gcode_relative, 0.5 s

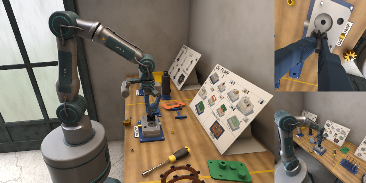R 416 -92 105, 1 0 -100, -99 10 -1, 11. Base. Camera 236 -830 569, 15 90 -42, 98 -20 -7

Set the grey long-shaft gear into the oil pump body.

G91 G1 X0.3 Y0.5 Z-12.7 A0.0 B0.0 C0.0 S0.0
